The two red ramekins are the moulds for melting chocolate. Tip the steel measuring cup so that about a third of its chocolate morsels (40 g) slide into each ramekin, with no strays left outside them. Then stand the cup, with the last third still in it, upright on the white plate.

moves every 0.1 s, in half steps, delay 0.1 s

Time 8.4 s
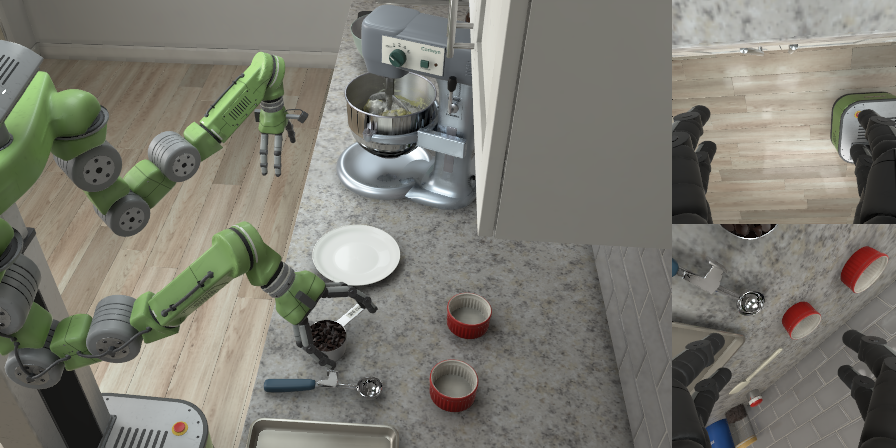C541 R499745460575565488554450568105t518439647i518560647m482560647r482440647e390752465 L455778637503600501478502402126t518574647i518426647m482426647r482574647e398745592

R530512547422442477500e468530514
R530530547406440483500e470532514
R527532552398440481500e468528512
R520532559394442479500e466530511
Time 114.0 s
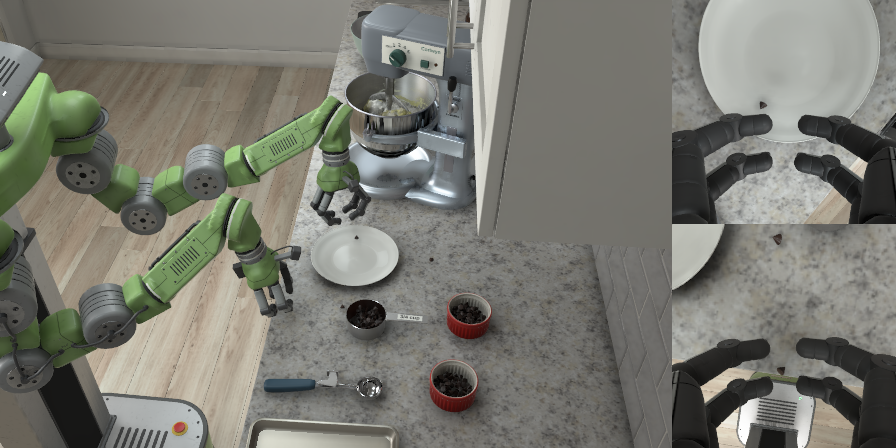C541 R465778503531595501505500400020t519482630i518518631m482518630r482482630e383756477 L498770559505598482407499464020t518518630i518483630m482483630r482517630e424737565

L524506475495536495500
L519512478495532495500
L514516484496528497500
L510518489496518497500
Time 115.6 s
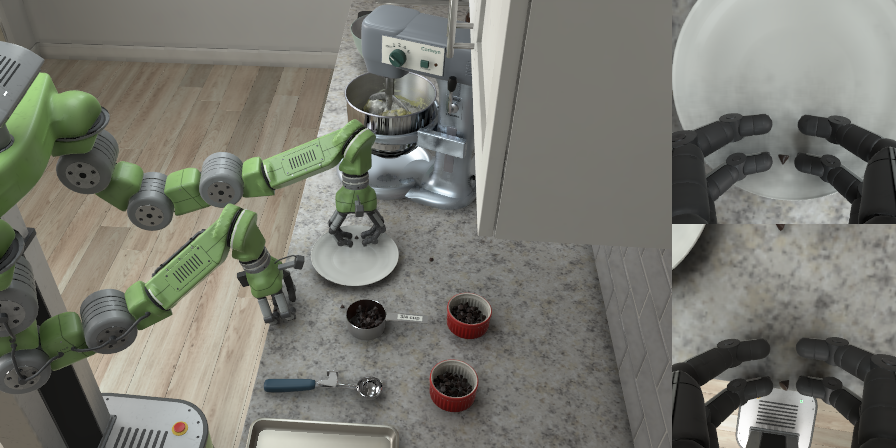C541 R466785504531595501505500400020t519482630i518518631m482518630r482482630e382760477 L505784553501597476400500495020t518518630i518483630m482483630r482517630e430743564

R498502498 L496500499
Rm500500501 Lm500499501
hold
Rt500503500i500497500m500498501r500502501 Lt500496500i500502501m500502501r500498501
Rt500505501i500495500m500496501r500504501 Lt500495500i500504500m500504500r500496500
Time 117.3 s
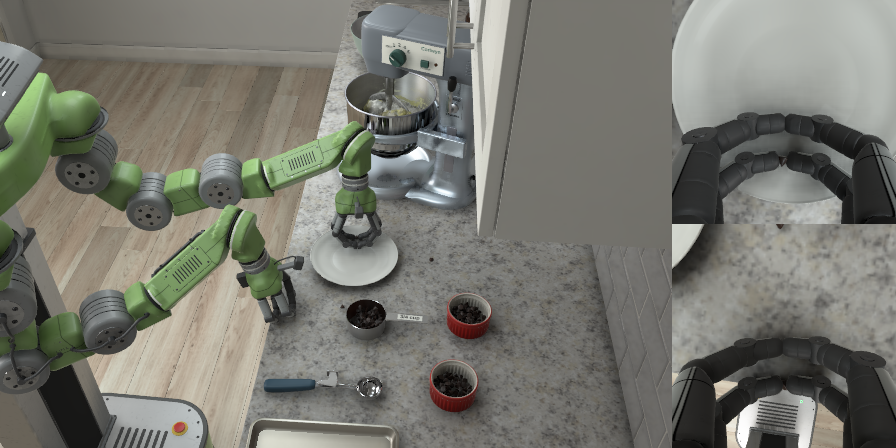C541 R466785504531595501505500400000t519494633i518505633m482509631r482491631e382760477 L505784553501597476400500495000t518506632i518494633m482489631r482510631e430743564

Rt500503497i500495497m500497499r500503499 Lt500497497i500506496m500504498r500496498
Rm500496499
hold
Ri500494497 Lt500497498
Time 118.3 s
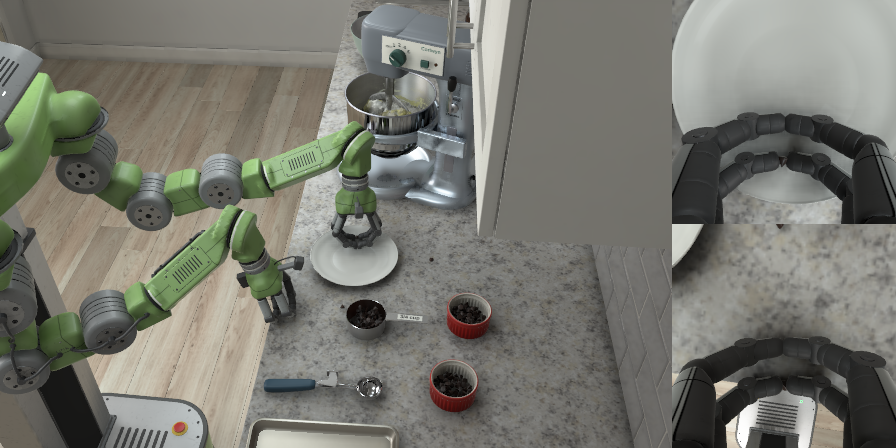C541 R466785504531595501505500400000t519494632i518505633m482509631r482491631e382760477 L505784553501597476400500495000t518506632i518494633m482489631r482510631e430743564

hold
hold
hold
hold
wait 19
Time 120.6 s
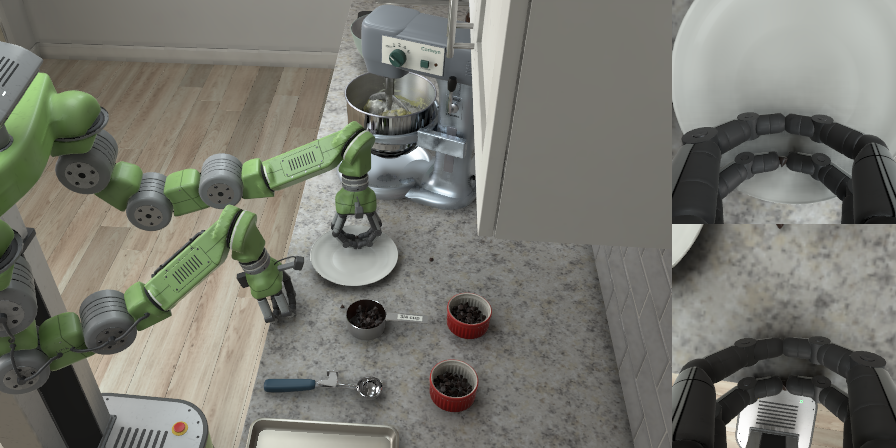C541 R466785504531595501505500400000t519494632i518505633m482509631r482491631e382760477 L505784553501597476400500495000t518506632i518494633m482489631r482510631e430743564

hold
R500502500
R500498500 L498498500
R502494498 L498494500
R507482497500500498500 L498486498
R513470496r500504498 L497478495
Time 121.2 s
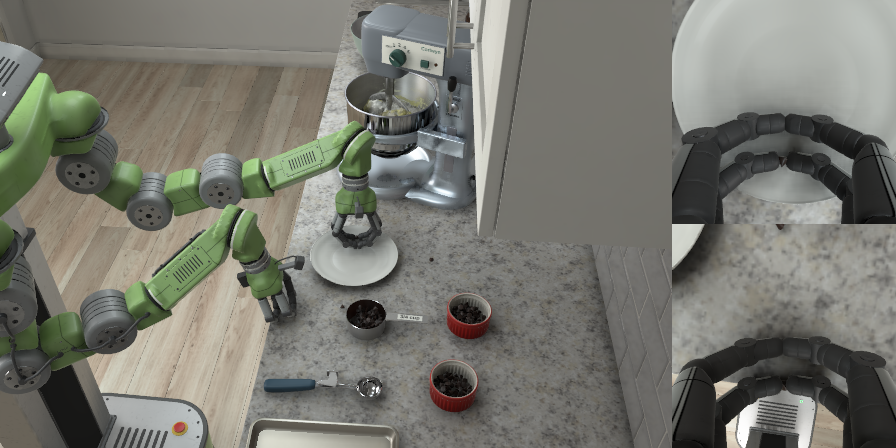C541 R466785504531595501505500400000t519494632i518505633m482509632r482491631e383759477 L505784553501597476400500495000t518506632i518494633m482489631r482510631e430743564

R523460491501498496500 L495474489
R538452487501496494500 L494476487
R555450484501494492500 L495476481
R567454481501494490500 L495478479
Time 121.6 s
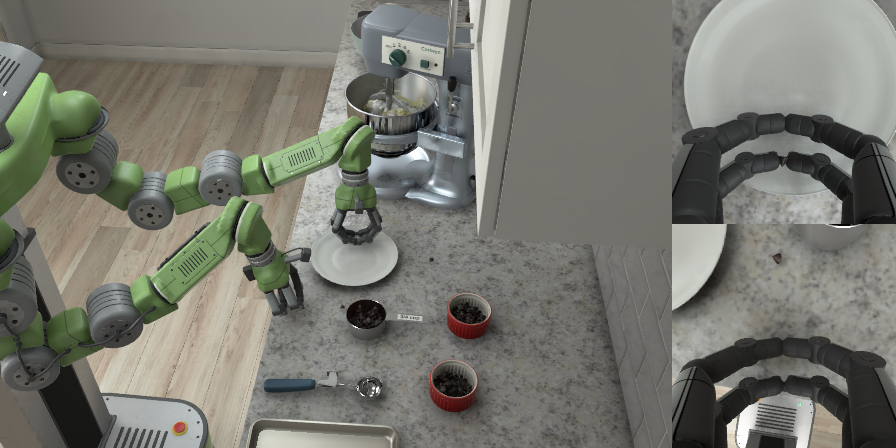C541 R473776503533594502506500400000t519494632i518505633m482508631r482492631e390754478 L505779551501597476400500495000t518506632i518494633m482489631r482510631e430740563

R574462480502494488500 L495480475
R575468480502492488500 L493484475
R578478479502492486500 L493486475
R582486477502492486500 L493490477
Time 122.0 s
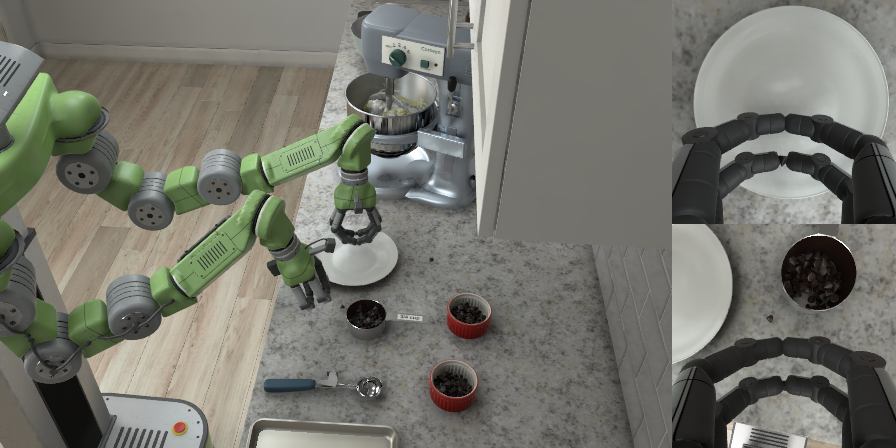C541 R489769499539592505512501401000t519494632i518505633m482508631r482492631e400749477 L504776546501597476400500495000t518506632i518494633m482489631r482510631e430738561

R582498477502492486500 L495492481
R580506477502494486500 L494494485
R567522481500494488500
R553528485499496490500
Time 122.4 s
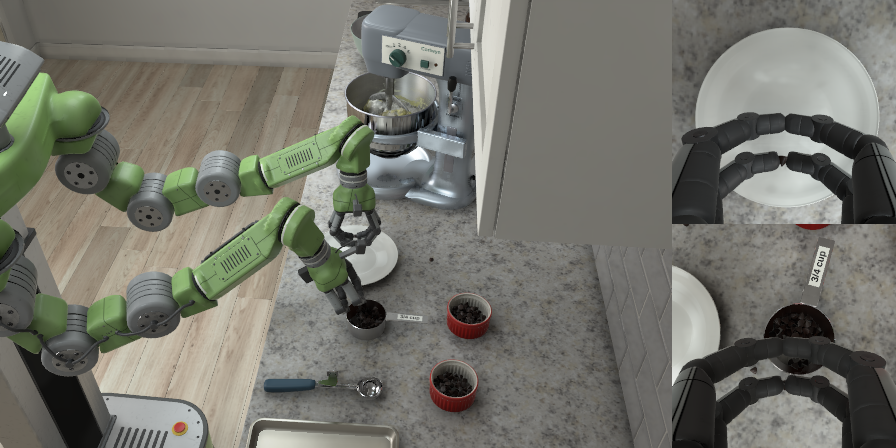C541 R506769495546589508516501401000t519494632i518505633m482508631r482492631e409747476 L504774543501597476400500495000t518506632i518494633m482489631r482510631e429738559

R529530492
R513526496501498496500
R502516498
Re508528499
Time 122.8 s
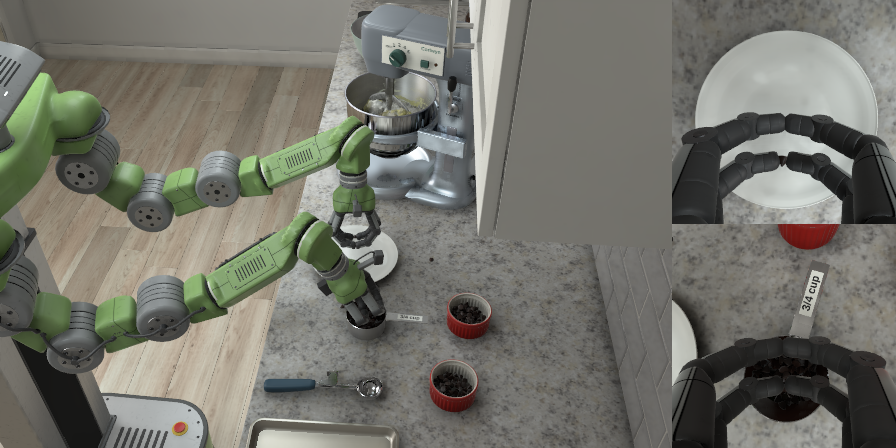C541 R512775494548587509518500402000t519494632i518505633m482508631r482492631e411750475 L504774543501597476400500495000t518506632i518494633m482489631r482510631e429738559

R496500497500500498500
hold
hold
hold
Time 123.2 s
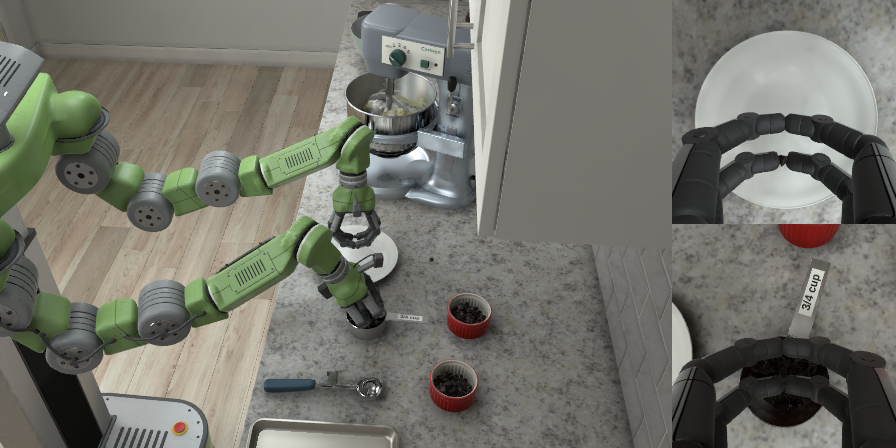C541 R512775493549587509518500402000t519494632i518505633m482508631r482492631e411752475 L504774543501597476400500495000t518506632i518494633m482489631r482510631e429738559

hold
hold
hold
R498498500
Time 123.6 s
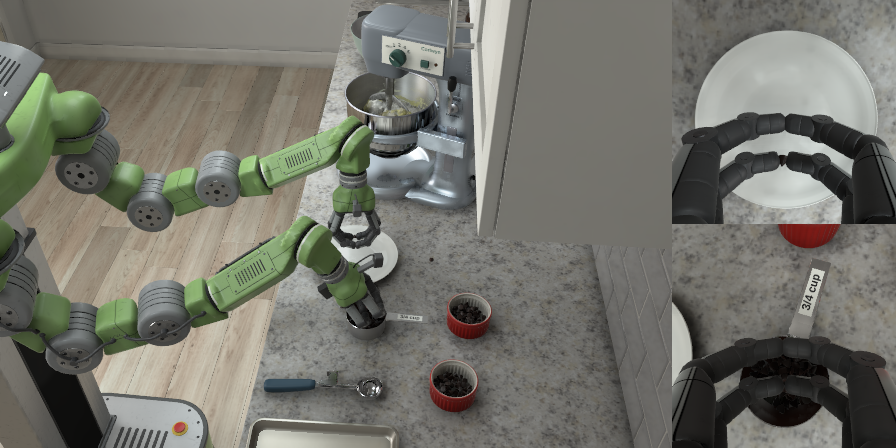C541 R512775493549587509518500402000t519494632i518505633m482508631r482492631e411752475 L504774543501597476400500495000t518506632i518494633m482489631r482510631e429738559

hold
hold
Rt500501498i500498498m500500499r500500499
Rt500495499i500505498m500505499r500495500
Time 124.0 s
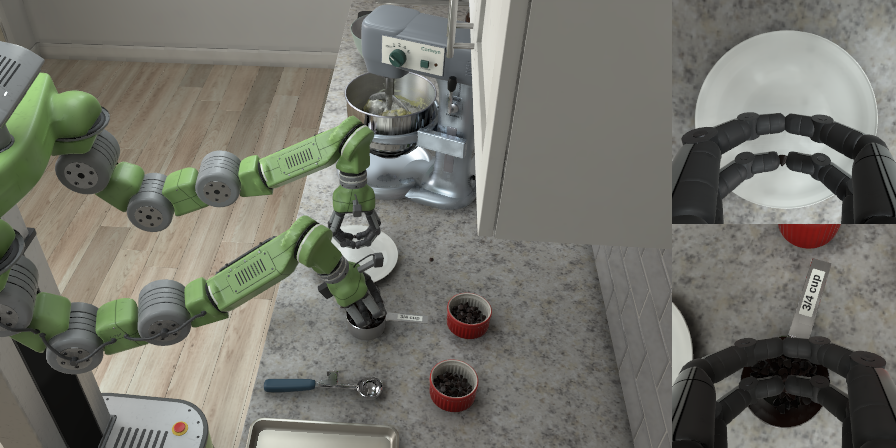C541 R512775494549587509518500402000t519494632i518505633m482508631r482492631e411752475 L504774543501597476400500495000t518506632i518494633m482489631r482510631e429738559

Rt500490499i500511498m500509499r500491500
Rt500490500i500512499m500508500r500492500
Rt500494500i500508500m500506500
hold
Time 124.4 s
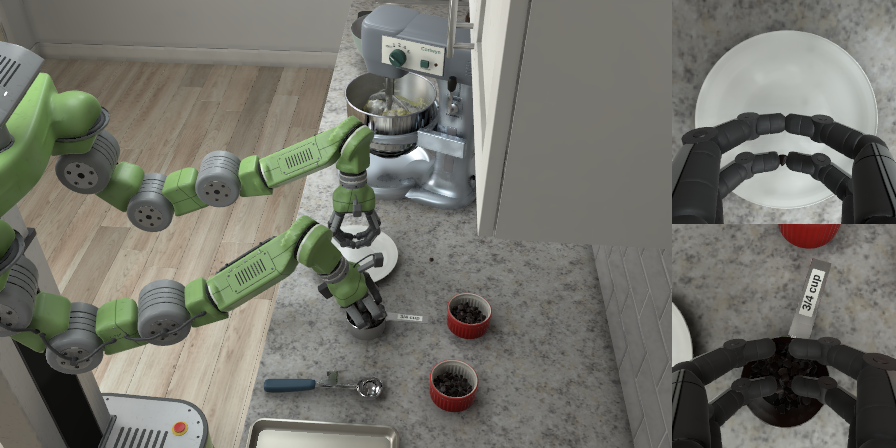C541 R512775494549587509518500402016t519483631i518516630m482516631r482483631e411752475 L504774543501597476400500495000t518506632i518494633m482489631r482510631e429738559

hold
hold
hold
hold
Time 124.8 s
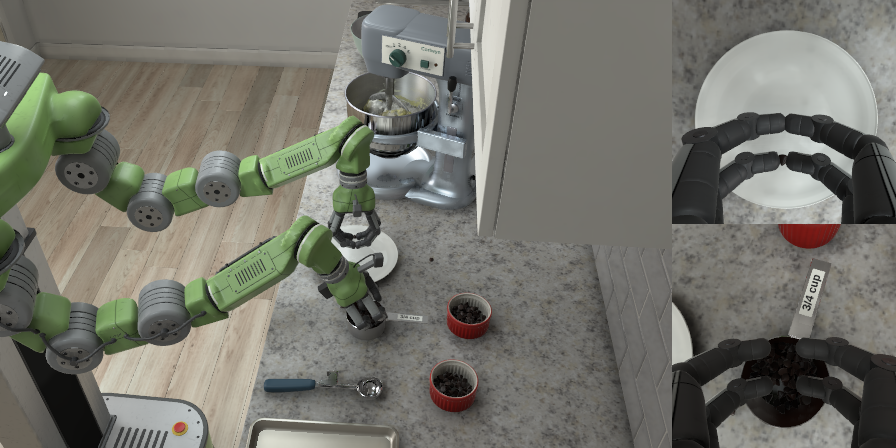C541 R512775494549587509518500402019t519482631i518518631m482518631r482482631e411752475 L504774543501597476400500495000t518506632i518494633m482489631r482510631e429738559

hold
hold
hold
hold
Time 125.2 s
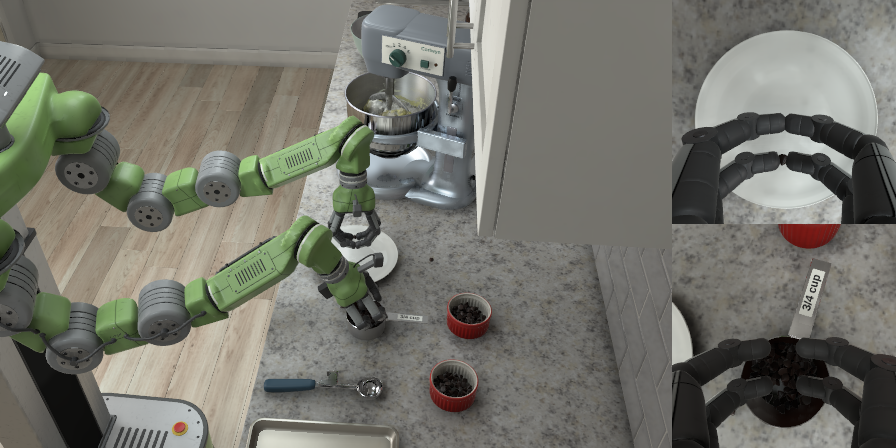C541 R512775494549587509518500402019t519482631i518518631m482518631r482482631e411752475 L504774543501597476400500495000t518506632i518494633m482489631r482510631e429738559

hold
hold
hold
hold
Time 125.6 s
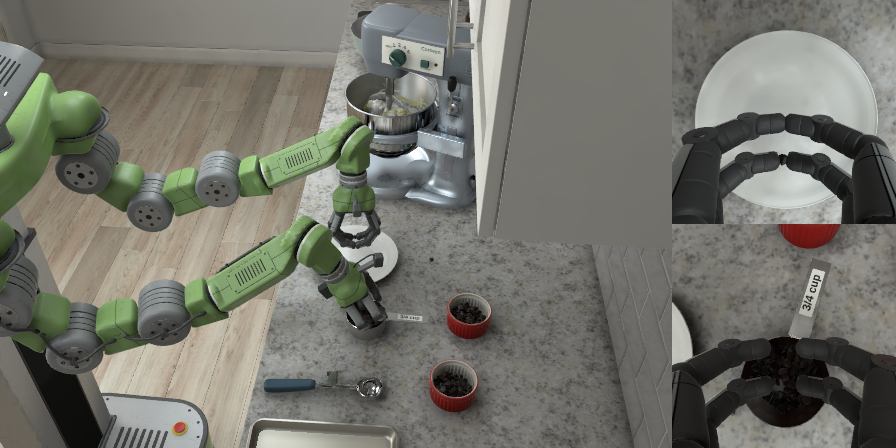C541 R512775494549587509518500402019t519482631i518518631m482518631r482482631e411752475 L504774543501597476400500495000t518506632i518494633m482489631r482510631e429738559

hold
hold
hold
hold
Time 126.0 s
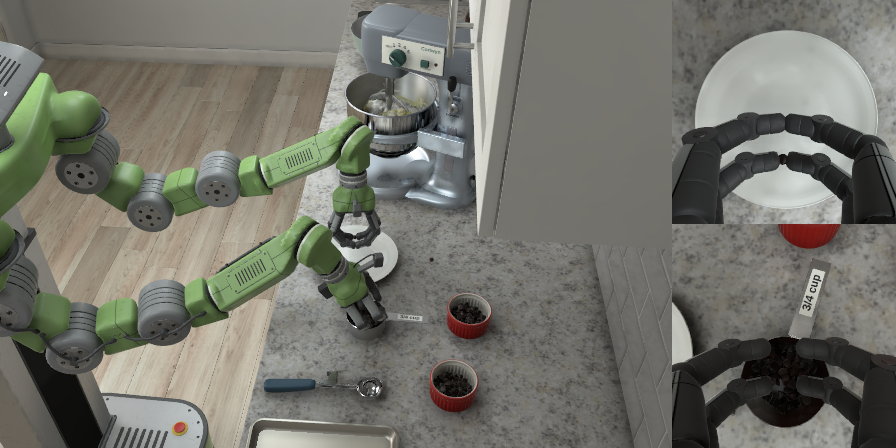C541 R512775494549587509518500402019t519482631i518518631m482518631r482482631e411752475 L504774543501597476400500495000t518506632i518494633m482489631r482510631e429738559

hold
hold
hold
hold
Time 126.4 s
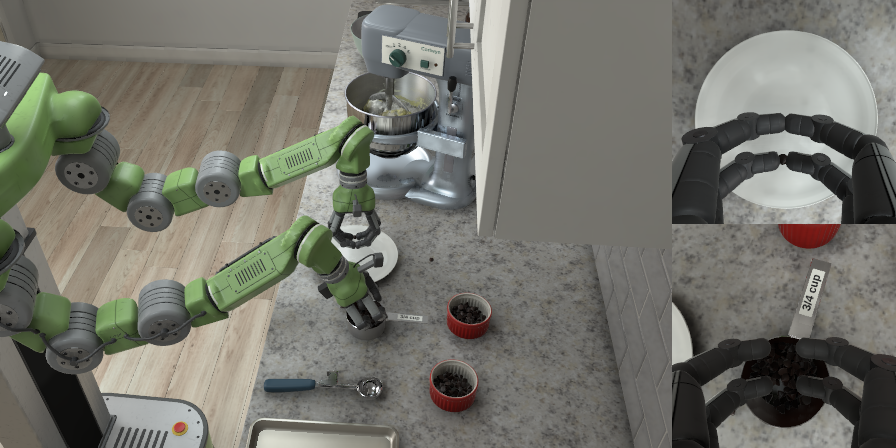C541 R512775494549587509518500402019t519482631i518518631m482518631r482482631e411752475 L504774543501597476400500495000t518506632i518494633m482489631r482510631e429738559

hold
hold
hold
hold
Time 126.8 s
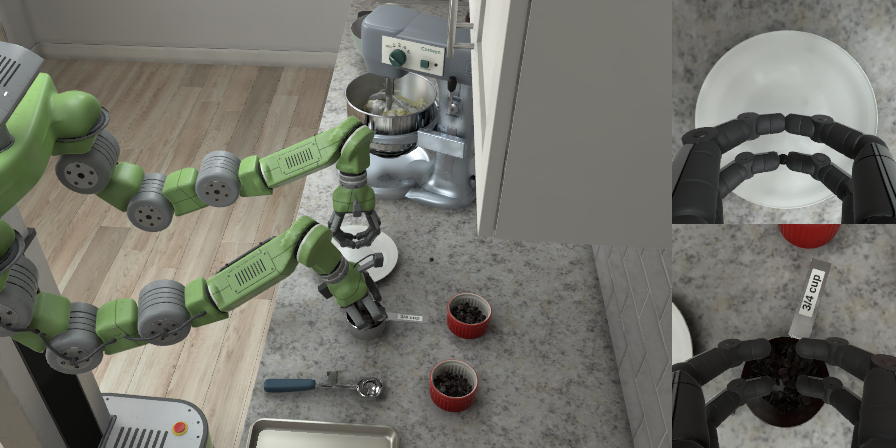C541 R512775494549587509518500402019t519482631i518518631m482518631r482482631e411752475 L504774543501597476400500495000t518506632i518494633m482489631r482510631e429738559

hold
hold
hold
hold
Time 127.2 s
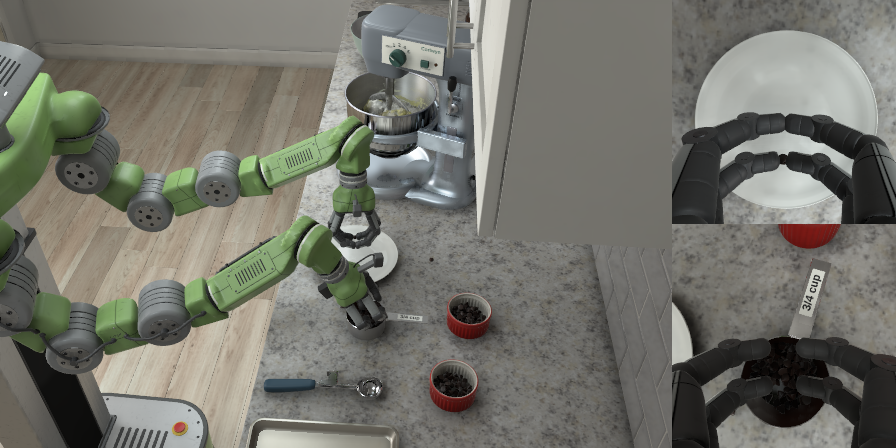C541 R512775494549587509518500402019t519482631i518518631m482518631r482482631e411752475 L504774543501597476400500495000t518506632i518494633m482489631r482510631e429738559

hold
hold
hold
hold
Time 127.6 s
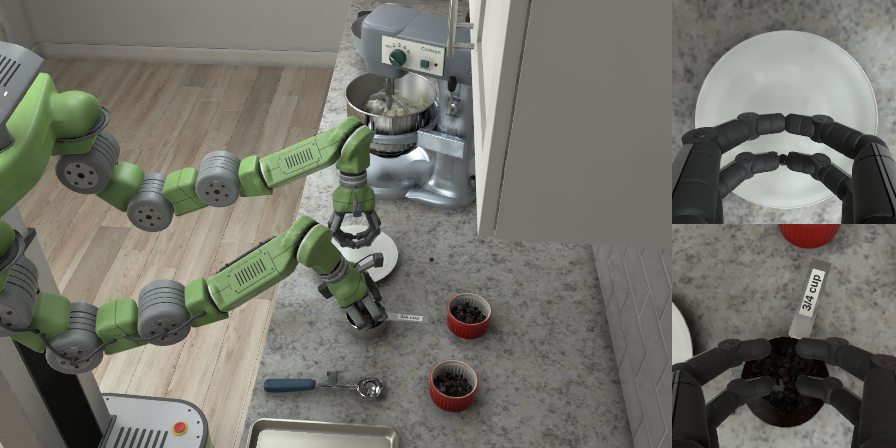C541 R512775494549587509518500402019t519482631i518518631m482518631r482482631e411752475 L504774543501597476400500495000t518506632i518494633m482489631r482510631e429738559

hold
hold
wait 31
R496496497e506506499 Le504498501
R495478495e506496499 L497496495
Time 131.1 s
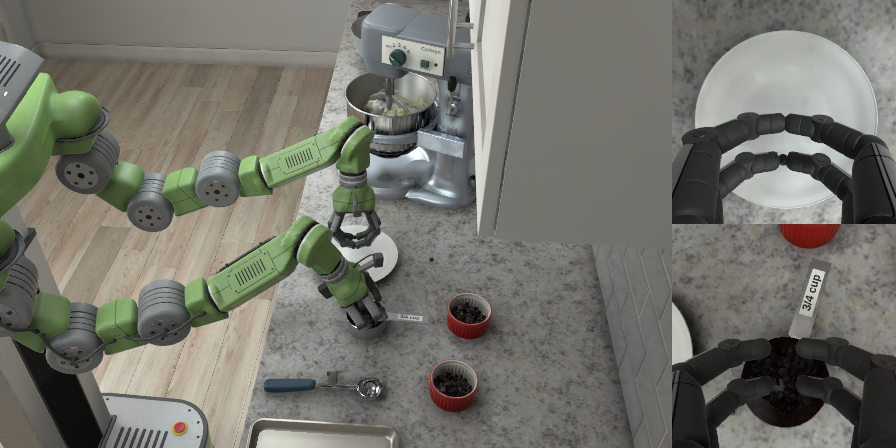C541 R512775493549587509518500402019t519482631i518518631m482518631r482482631e411752475 L504775543501597476400500495000t518506632i518494633m482489631r482510631e429738559

R490456486500502500500e505484495 L497494492500502498500
R476438468500504498500 L498488484500504498500
R461440446501506496500 L497488475498506498500
R448448426501508496500 L497482465499508496500
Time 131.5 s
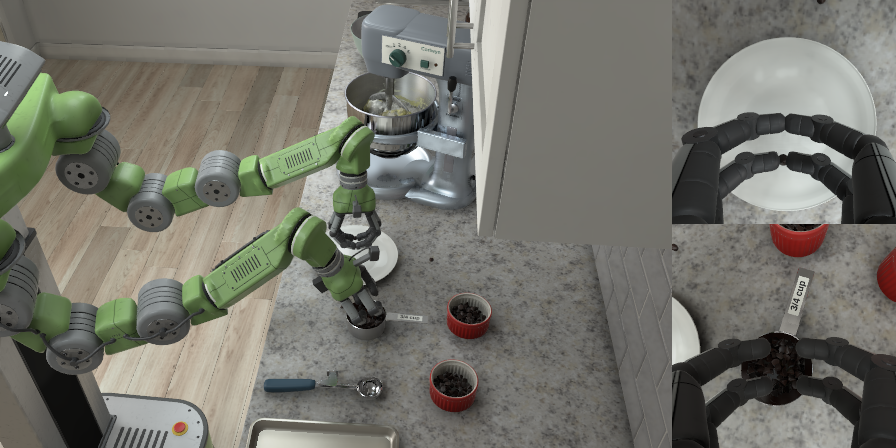C541 R508765488551586508516500401019t519482631i518518631m482518631r482482631e410750472 L504773540501597476400501498000t518506632i518494633m482489631r482510631e430737558

R442462413501510496500 L498482455499510494500
R438476408501510496500 L500480445499512494500
R437484406501510496500 L499480437499514494500
R435488406501510496500 L499480433499516494500
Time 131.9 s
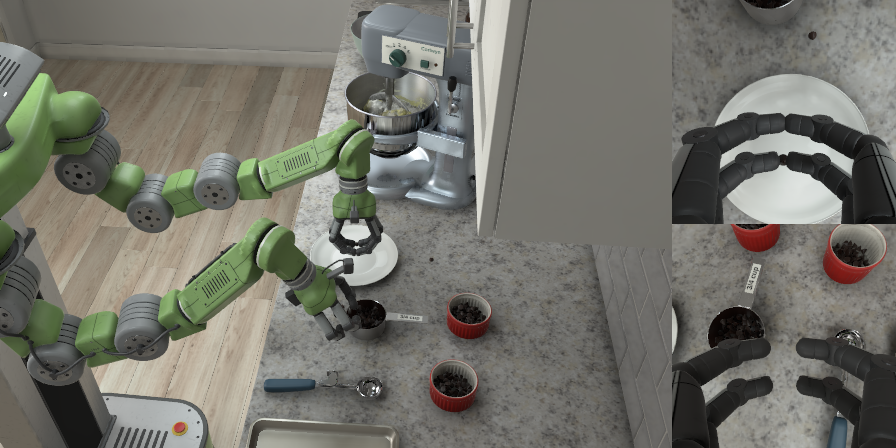C541 R496759470554584505509500400019t519482631i518518631m482518631r482482631e401753465 L504769530503597475400505506000t518506632i518494633m482489631r482510631e430736553

R437492406500510498500 L500484431499516494500
R441496415500510498500 L500486431497516492500
R448498426500508498500 L500490431497516492500
R459498444500506498500 L499494433497516492500
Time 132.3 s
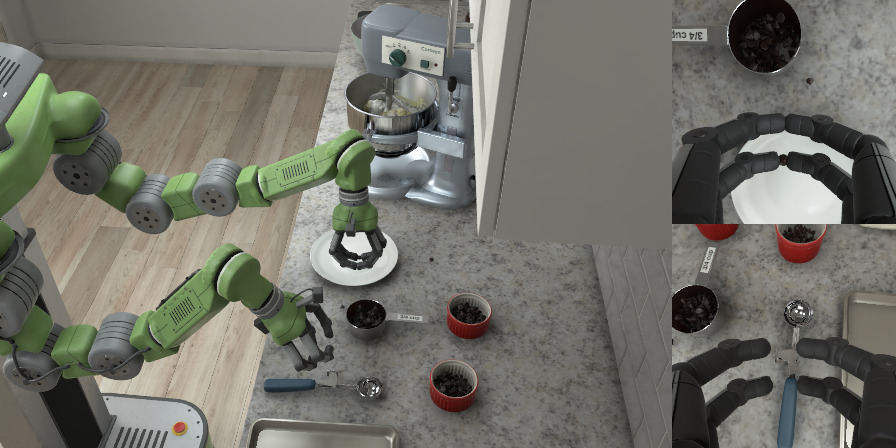C541 R485758452557582502503500400019t519482631i518518631m482518631r482482631e391757458 L505767515505596474402509517000t518506632i518494633m482489631r482510631e432735546

R471498460 L500498431499516494500e505494466
R485500480498502500500 L500502431497516492500e505494466
L501506434497516492500e505498466
L501512436497516492500
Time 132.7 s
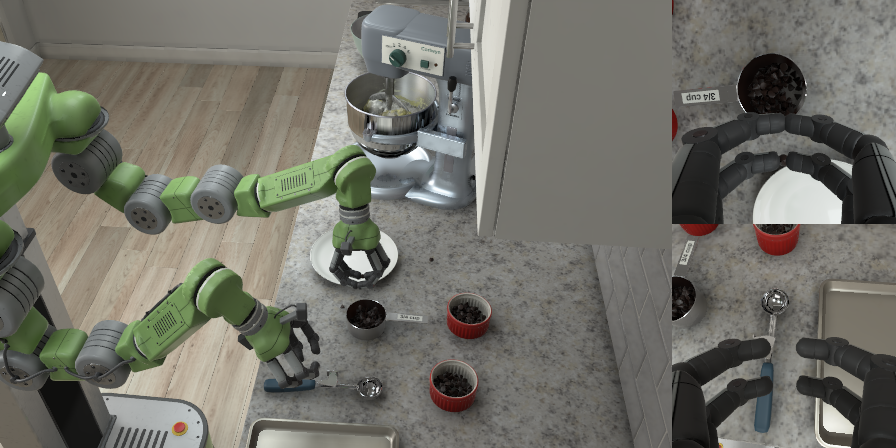C541 R481758447557582501501500400019t519482631i518518631m482518631r482482631e388758456 L506767501506596472405514528000t518506632i518494633m482489631r482510631e432734539

L501514437497514493500
L499522449499512494500
L499524465499508496500
L497524481
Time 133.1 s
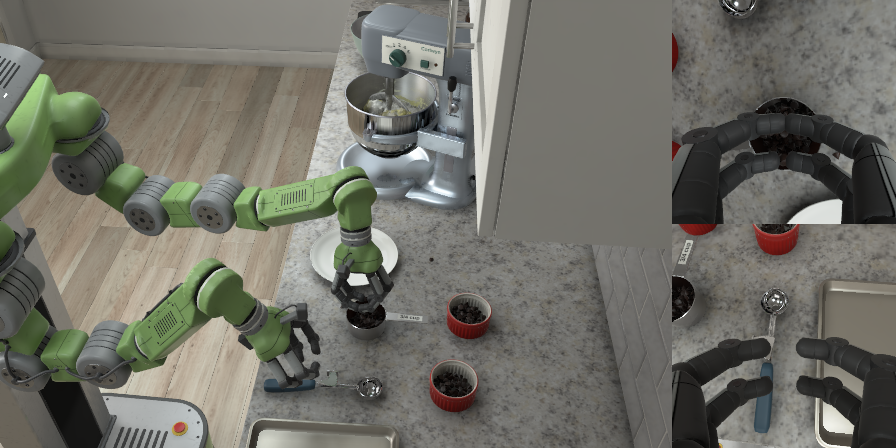C541 R481758447557582500501500400019t519482631i518518631m482518631r482482631e389758456 L506772490507595471409518537000t518506632i518494633m482489631r482510631e433736534

L497520493498502498500
L498512500
hold
hold
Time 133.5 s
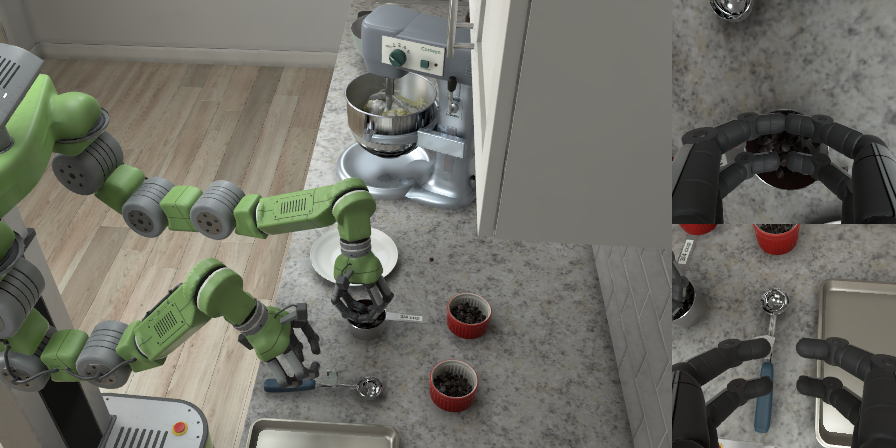C541 R481758447557582500501500400019t519482631i518518631m482518631r482482631e389758456 L506775489508595470409519537000t518506632i518494633m482489631r482510631e432738534

hold
hold
hold
R497498504 L497498506
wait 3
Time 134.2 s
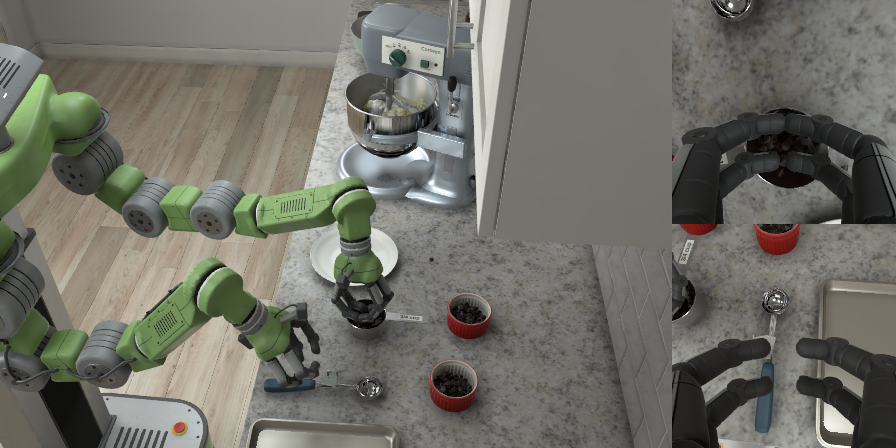C541 R481758447557582500501500400019t519482631i518518631m482518631r482482631e389758456 L506774489508595470409519537000t518506632i518494633m482489631r482510631e432738534

hold
hold
hold
hold
Li500504497m500503499r500497498
